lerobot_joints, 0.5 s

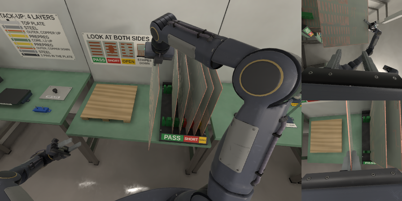R joints -13 25 4 74 -35 61 39, 609 -183 551, 49 -5 -87, -25 -96 -9, 2. L joints 49 91 18 44 -133 -113 -46, 494 280 218, 6 -92 39, -3 39 92, 52. Torso joints 591. Base. Head -14 47. Camera 52 -18 924, 66 -16 -73, -24 -97 0
{"right_j1.pos": -13.3, "right_j2.pos": 25.4, "right_j3.pos": 4.0, "right_j4.pos": 73.5, "right_j5.pos": -34.6, "right_j6.pos": 60.6, "right_j7.pos": 38.8, "right_grip.pos": 1, "left_j1.pos": 48.9, "left_j2.pos": 90.7, "left_j3.pos": 18.0, "left_j4.pos": 43.7, "left_j5.pos": -132.5, "left_j6.pos": -113.3, "left_j7.pos": -46.2, "left_grip.pos": 47, "t1.pos": 590.6, "forward.pos": 0.0, "left.pos": 0.0, "turn_left.pos": 0.0, "pan.pos": -13.9, "tilt.pos": 46.9}

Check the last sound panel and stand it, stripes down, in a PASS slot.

{"right_j1.pos": -5.6, "right_j2.pos": 39.0, "right_j3.pos": 1.4, "right_j4.pos": 50.1, "right_j5.pos": -34.2, "right_j6.pos": 65.9, "right_j7.pos": 27.6, "right_grip.pos": 0, "left_j1.pos": 48.9, "left_j2.pos": 90.6, "left_j3.pos": 18.0, "left_j4.pos": 43.9, "left_j5.pos": -132.6, "left_j6.pos": -113.3, "left_j7.pos": -46.3, "left_grip.pos": 47, "t1.pos": 590.8, "forward.pos": 0.0, "left.pos": 0.0, "turn_left.pos": 0.0, "pan.pos": -13.8, "tilt.pos": 46.9}
